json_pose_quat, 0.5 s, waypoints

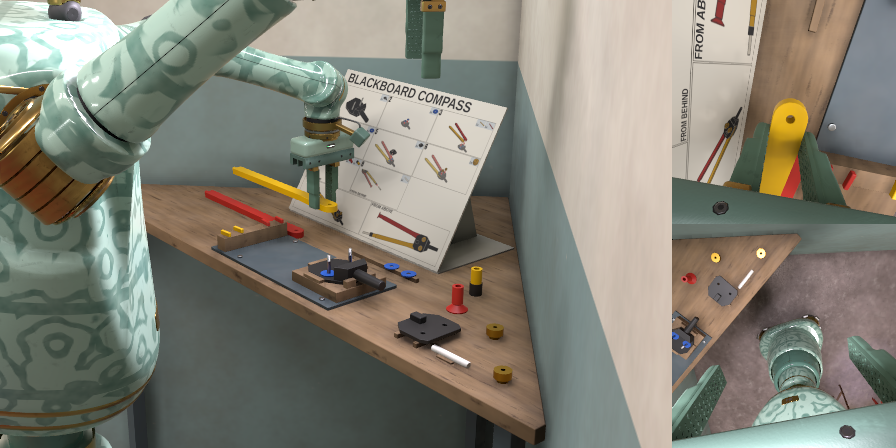R 472 -85 444, 0 0 -100, -10 -100 0, 110. L 454 516 75, 0 1 -100, -87 -49 -1, 27. Base. Camera 169 -1223 662, 17 93 -34, 98 -17 0
{"right": {"position": [0.472, -0.085, 0.444], "rotation": [0.001, 0.999, -0.048, -0.002], "gripper": 0.110}, "left": {"position": [0.454, 0.516, 0.075], "rotation": [0.003, -0.863, 0.506, 0.000], "gripper": 0.027}, "base": [0.000, 0.000, 0.000]}

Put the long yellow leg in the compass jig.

{"right": {"position": [0.472, -0.085, 0.443], "rotation": [0.000, 0.999, -0.048, -0.001]}, "left": {"position": [0.434, 0.397, 0.095], "rotation": [0.001, -0.862, 0.507, 0.001], "gripper": 0.019}}
